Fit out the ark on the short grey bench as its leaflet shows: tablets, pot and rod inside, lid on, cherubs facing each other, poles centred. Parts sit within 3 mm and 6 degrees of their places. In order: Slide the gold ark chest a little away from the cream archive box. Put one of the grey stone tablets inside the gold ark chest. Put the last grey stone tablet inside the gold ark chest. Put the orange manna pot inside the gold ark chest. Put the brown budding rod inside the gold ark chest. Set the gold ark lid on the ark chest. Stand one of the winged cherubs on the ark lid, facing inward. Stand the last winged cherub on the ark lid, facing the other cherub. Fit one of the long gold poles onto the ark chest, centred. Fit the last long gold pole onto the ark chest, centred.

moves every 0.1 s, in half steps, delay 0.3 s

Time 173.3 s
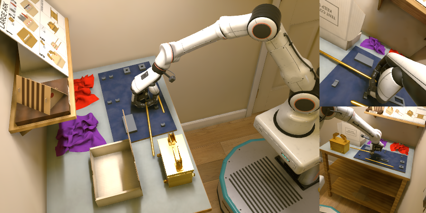C550 R466775486503599486402500481000t525554655i526577657m509564589r486561580l468560572e578658473

R503498500497494500500
R503498500497496500500
hold
R501498498
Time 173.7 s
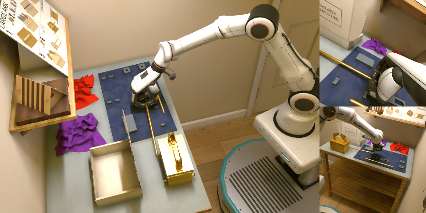C550 R466775486504599485403500476000t525554655i526577657m509564589r486561580l468560572e577659475

hold
R501498498500498500500
hold
hold
R504498495
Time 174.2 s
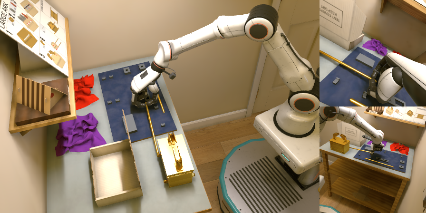C550 R466775486504599484403500475000t525554655i526577657m509564589r486561580l468560572e576660475

R505498491
R504498490
R504498490
R505498491
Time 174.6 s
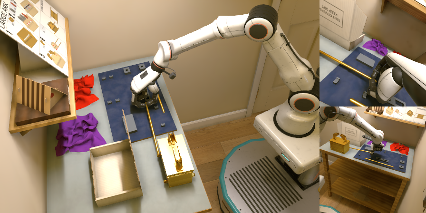C550 R466775485504599484403500475000t525554655i526577657m509564589r486561580l468560572e576659475

R505498491
hold
R503500497
hold
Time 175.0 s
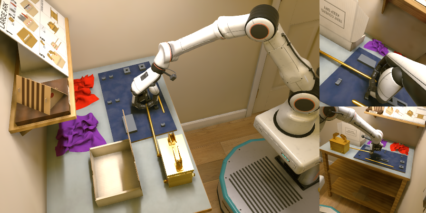C550 R467775483504599484403500475000t525554655i526577657m509564589r486561580l468560572e577659474

hold
hold
R504498490503500503500
R506498481506500502500
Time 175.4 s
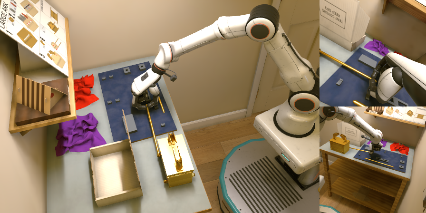C550 R467776483504599484403500475000t525554655i526577657m509564589r486561580l468560572e577659474

R511502469
R510506461
R511510454
R512510452497500500500
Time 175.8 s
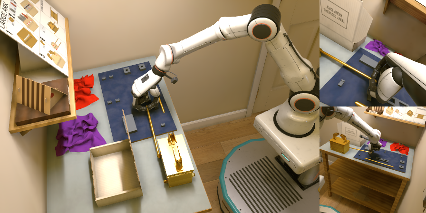C550 R467776479503599487403499475000t525554655i526577657m509564589r486561580l468560572e578657472

R513510451494500500500
R512510455494500498500
R512510455494498498500
R511510459493500499500
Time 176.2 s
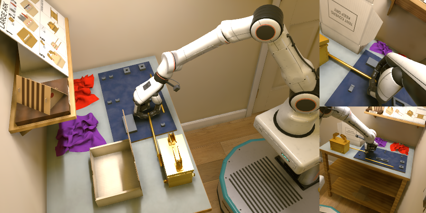C550 R470779469503599485403499475000t525554655i526577657m509564589r486561580l468560572e579656468

R511508462494500500500
R510506467496500499500
R508504472
R506500478
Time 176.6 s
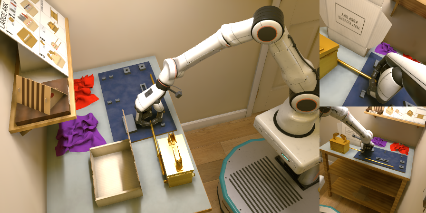C550 R472781460504598481403499475000t525554655i526577657m509564589r486561580l468560572e579655466

R506498481
R506498484
R505498488
R504498490
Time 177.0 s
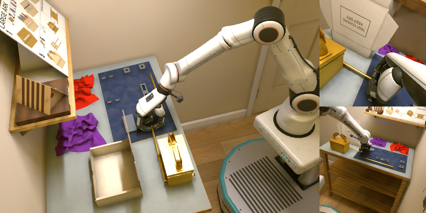C550 R473782455505598479403500475000t525554655i526577657m509564589r486561580l468560572e579655464

R502498491
hold
hold
hold
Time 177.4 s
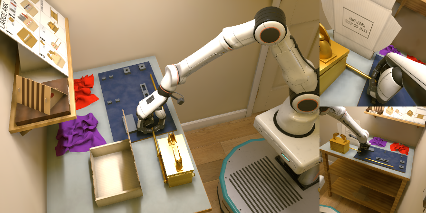C550 R473782453505598479403500475000t525554655i526577657m509564589r486561580l468560572e580655463

R506496481
R511496462
R513498451
R513500451
R512498452
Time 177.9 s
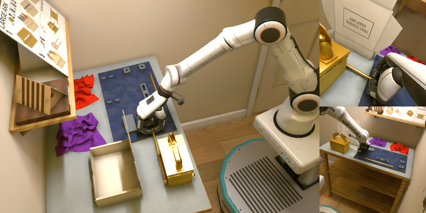C550 R474781450505598479403499475000t525554655i526577657m509564589r486561580l468560572e581654462

R512496455
R509496465
R507498480
R505500488
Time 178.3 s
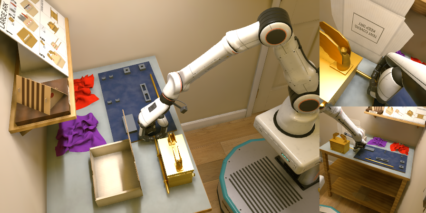C550 R476781440505598480403500475000t525554655i526577657m509564589r486561580l468560572e583652458

R503498497
R502498501
hold
hold
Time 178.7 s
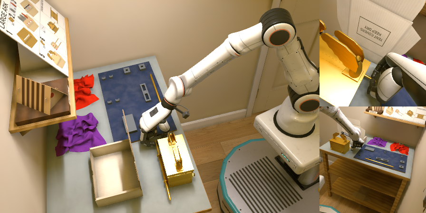C550 R477781435505598480403500475000t525554655i526577657m509564589r486561580l468560572e583652457

hold
hold
R500498503
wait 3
Rt501506498i501493496
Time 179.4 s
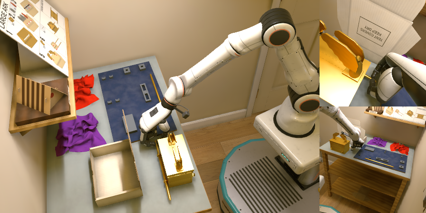C550 R477781436505598480403500475000t525554655i526577657m509564589r486561580l468560572e583652457

Rt499500500i500499500
Rt500499500i500501500
Rt500498500i500502500
Rt501498499i500503499
Rt500497500i499503500
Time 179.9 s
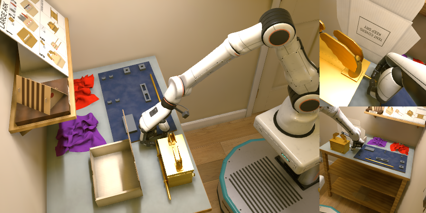C550 R477781436505598480403500475000t524553655i526577657m509564589r486561580l468560572e583652457

Rt500493500i499508500m500498506r500499502l501497503
Rt499496500m500497510r500497509l500498503
Rm499498512r500499507l500498506
Rm499500509r500499504l501499504
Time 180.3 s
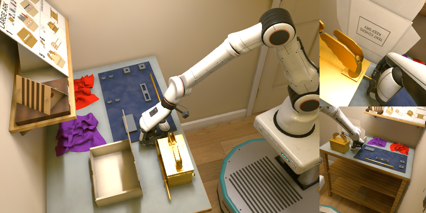C550 R477781436505598480403500475002t525549655i526582657m509564590r486561580l469559573e583652457

Rm500501506r500500503l502497505
Rm500500503l502498505
Rm500500502r500500503l501498504
Rm500500502r500500503l501500503
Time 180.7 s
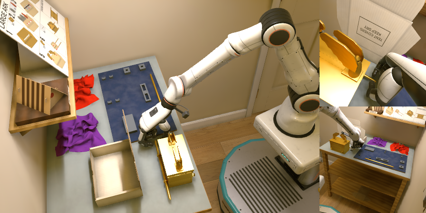C550 R477781436505598480403500475006t524547655i525587657m509562603r486558587l469556579e583652457

Rr500500503
Rl500501502
Rr500499502
hold
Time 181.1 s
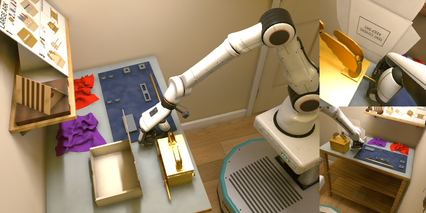C550 R477781436505598480403500475006t524547655i525587657m509561605r486558592l470555584e583652457

hold
R501482508t501499500i500501500
R499464520502500501500
R497454534t500499500
R498458548503500503500
R498474575506500505500
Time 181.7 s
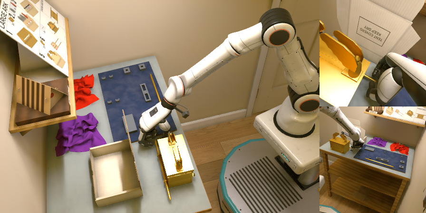C550 R477779437505598480403499475006t525547655i525588657m509561606r486557594l470555585e585651457

R500490595509500511500
R499498605511500512500
R499498605511502515500
R499500605511502515500
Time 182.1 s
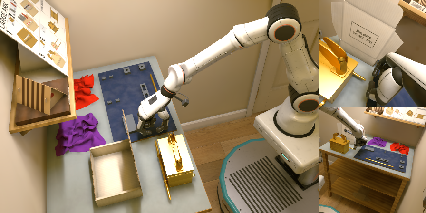C550 R476772450501599483403497475007t524546655i525588657m509562606r486557594l470555585e588649461

R501500606512500513500
R498500604511500509500
R498500604509500505500
R496500605507500501500
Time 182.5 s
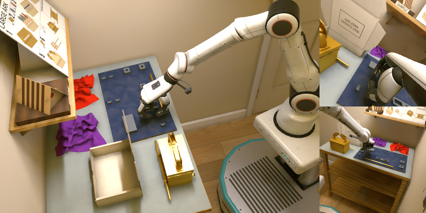C550 R475772474490599491404488475007t524546655i525588657m509562606r486557594l470555585e589650468

R495498604504500495500
R492498607504500490500
R493498605502498489500
R493498605502498489500
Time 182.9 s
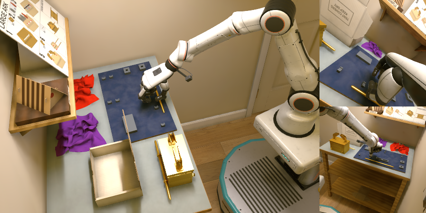C550 R473772497487599496405487474007t524546655i525588657m509562606r486557594l470555585e586654476

R493498605502500489500
R493502603504500490500
R495508594505500494500
R497520571
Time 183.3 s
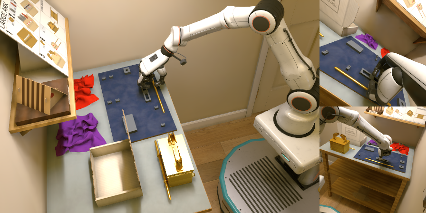C550 R472772520496600496404495472007t524546655i525588657m509562606r486557594l470555585e579662487

R499528541503500500500
R500522516
hold
hold
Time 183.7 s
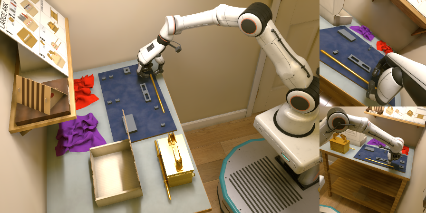C550 R471776538500600498404500471007t524546655i525588657m509562606r486557594l470555585e575671496

R501496498
hold
hold
hold
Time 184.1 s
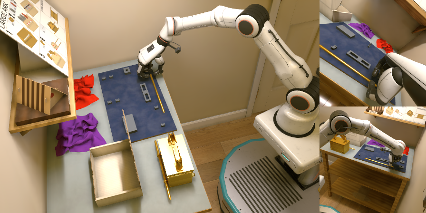C550 R471778539500600498404500471007t524546655i525588657m509562606r486557594l470555585e575671496

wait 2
R501514498
R501528498
R501530498
R501520498502500501500
R501510498
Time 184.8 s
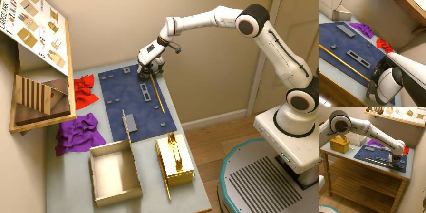C550 R471780539500600498404500472007t524546655i525588657m509562606r486557594l470555585e574672497

hold
hold
Rt500505500i500495500
hold
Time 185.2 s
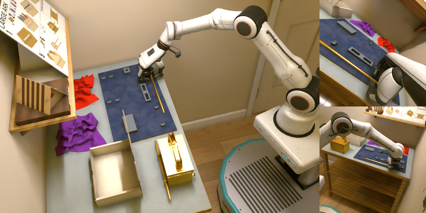C550 R471784539500600499404500472007t524546655i525588657m509562606r486557594l470555585e573673497

Rt500505500i500495500
Rt500503500i501495500
Rt500503500i501495500
Ri501495500
Rt500504500i500495500
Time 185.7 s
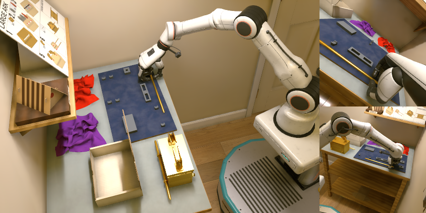C550 R471784539500600499404500472000t524551655i525583657m509561606r486557594l470555585e573673497

Rt500501498i500498499m500500499
Rt500503497i500498498m500500497r500500497l501501498
Rt501505498i501496498m500500496r500500496l501501497
Rt501504499m500500496l501500496
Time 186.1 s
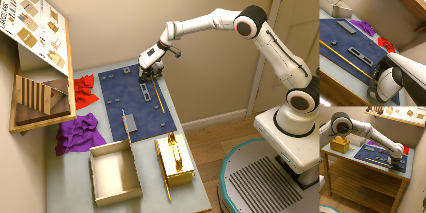C550 R471784539500600499404500472000t524553655i526578657m509561606r486557594l470555585e573673497

Rm500500497r500501497l500500497
hold
hold
R501492498
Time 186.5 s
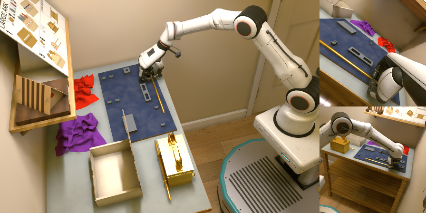C550 R471784539500600499404500472000t525554654i527578657m509562601r486557590l470556581e573673497

R501484498
R500476500496500499500
R502474501490500496500t500505498i500495498m500500498r500500499l500500499
R500474503485500495500
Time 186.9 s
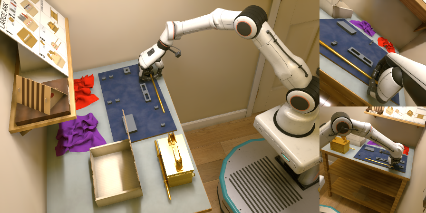C550 R471783539500600499404500471000t525553655i527578657m509562600r486558589l470556580e574673497

R500474503485500495500t501506497i501494497m500501497r500500498l501501498
R500472503485500495500
R503472500485500495500t501508497i501493496m500500498r500501497l501501498
R508472491485500495500
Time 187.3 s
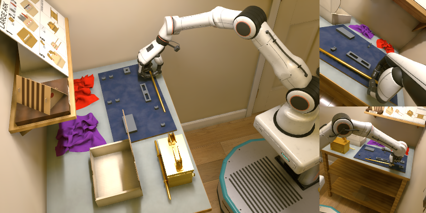C550 R470777539503599490404500471000t524554655i526577657m509562598r486558587l469556579e573675499

R517476475485502495500i502492496m500500498r499501498l500501498
R532484448491504498500t501509496i502491495m500501497r499501498
R543492423
R550496409502504501500
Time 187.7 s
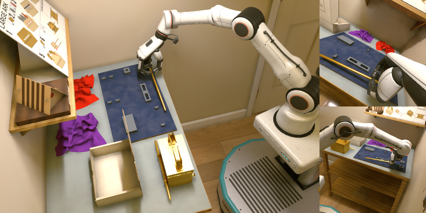C550 R472772537506598479404500472000t524554655i526577657m509562596r486559585l470558577e573676500

R554498404503506500500t501510495i502490494m500500498r500501498l500500498
R557498404
R554498407501504498500t501512494i502488493m500500498r500501497
R545502412501504498500
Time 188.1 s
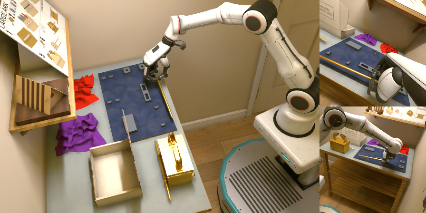C550 R482771518504598480403499476000t525554655i527577657m510563593r486559583l469558575e583661489

R535504419503502500500t502513494i502487493m500501498r500501498l501501499
R524508436
R514508454
R507506474
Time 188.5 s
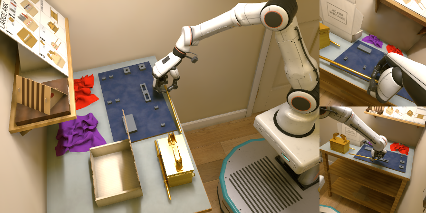C550 R492772500504598482402500479000t525554655i527577657m510563591r486560581l469558574e592651477

R502500489500500500500
R501498498
hold
hold
